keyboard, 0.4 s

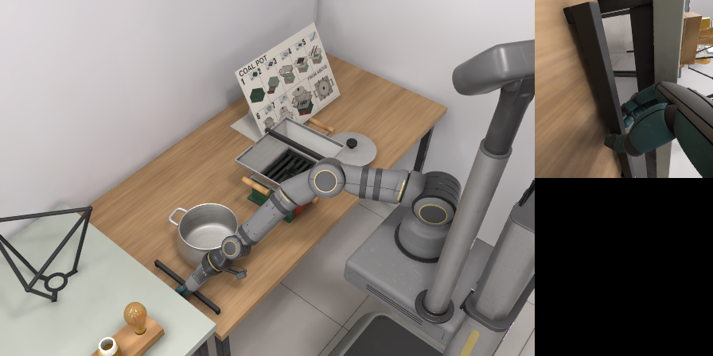R -232 1378 905, -45 81 38, -64 0 -76, 21, tips 13 23 105, 18 56 105, 3 56 105. Base. Camera 1396, 0 72 69, 100 0 0

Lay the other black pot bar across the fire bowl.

> x12 thumb 0 6 1 index 0 -3 0 middle 0 -6 0
